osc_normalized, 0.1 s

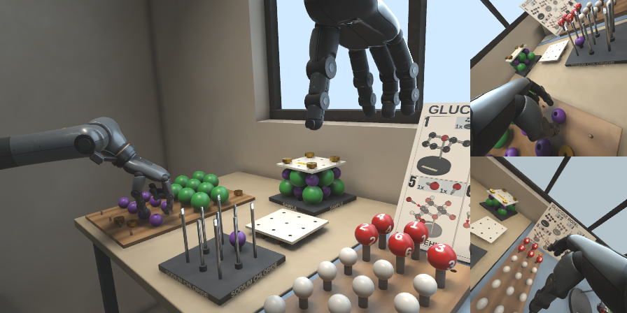R 502 -340 293, 0 0 -100, 100 0 0, 96, tips 17 -13 122, 29 106 123, 6 107 125, -18 107 121. L 466 184 52, 0 -1 -100, -88 48 0, 21, tips 16 -20 123, 26 -72 125, 6 -44 75, -13 -41 67. Base. Camera 174 -570 329, 57 80 -20, 80 -59 -8

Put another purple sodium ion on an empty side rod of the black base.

[0.000, 0.000, 0.000, 0.000, 0.000, 0.000, -1.00, 0.000, 0.000, 0.000, 0.000, 0.000, 0.000, 0.000, 0.000, 0.000, 0.000, 0.000, 0.000, -0.001, 0.000, -0.050, 0.000, 0.000, 0.000, 0.67, 0.000, -0.013, 0.000, 0.000, 0.013, 0.000, 0.000, 0.000, 0.000, 0.000, 0.000, 0.000, 0.000, 0.000, 0.000]
